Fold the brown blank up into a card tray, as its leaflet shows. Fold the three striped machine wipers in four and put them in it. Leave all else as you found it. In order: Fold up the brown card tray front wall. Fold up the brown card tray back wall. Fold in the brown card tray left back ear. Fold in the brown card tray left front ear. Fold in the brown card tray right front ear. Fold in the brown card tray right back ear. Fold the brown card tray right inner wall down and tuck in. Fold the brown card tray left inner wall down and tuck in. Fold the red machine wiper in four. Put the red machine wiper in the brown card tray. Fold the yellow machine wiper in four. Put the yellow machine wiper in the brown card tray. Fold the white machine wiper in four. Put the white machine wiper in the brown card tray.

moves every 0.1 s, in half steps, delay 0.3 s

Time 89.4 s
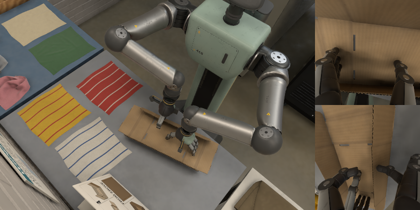C559 R533786395488597477542526587040t500471629i523601631m500528635r477602630e481681428 L559795370500600499409500541126t500576644i523426647m500426647r477426647e610688332

R512508526m500499497 Lm500503500
R509508518m500498497
Li500501501
hold
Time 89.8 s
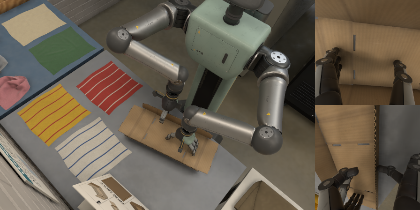C559 R537786402488596476542526587040t500471629i523601631m500529634r477602630e482681426 L559795370500600499409500541126t500576645i523426647m500426647r477426647e610688332

hold
Lt500492503
Li500501500
R500502500
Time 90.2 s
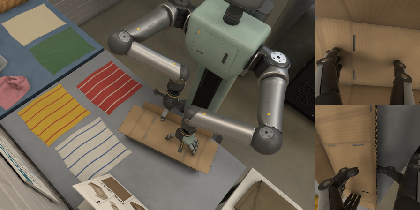C559 R538787404488596476542526587039t500471629i523601631m500527631r477602630e483682425 L559795370500600499409500541126t500575645i523426647m500426646r477426647e610688332

Lm500502502r500512504
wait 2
R504490505 Lm500503501
R507478512502500499500
R500468513505500496500e491468517 L504522502
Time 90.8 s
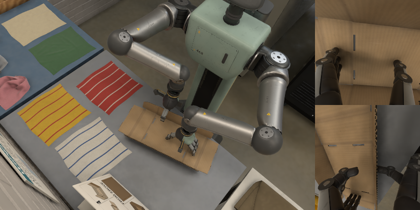C559 R538787404488596476542526587039t500471629i523601631m500527631r477602630e483682425 L559795370500600499409500541126t500575645i523426647m500426647r477426647e611688332

R490462510511500494500 Lt500493502
R480460510515500493500
R477464513515500493500
R476468511512500493500 Li500502500
